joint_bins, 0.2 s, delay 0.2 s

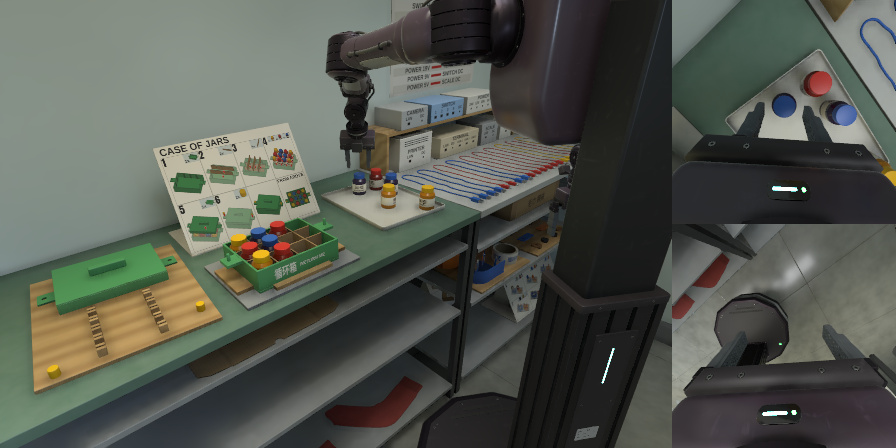R joints -32 -3 6 117 -8 -85 1, 286 -245 804, 0 0 -100, 0 -100 0, 110. L joints 79 32 -102 51 -51 1 -83, 689 276 913, 33 -9 -94, -25 -97 0, 55. Torso joints 829. Base. Camera -658 542 1349, 89 -12 -43, -15 -99 -4

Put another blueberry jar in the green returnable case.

128 128 128 128 128 128 128 255 128 127 128 127 128 128 128 127 128 128 128 128
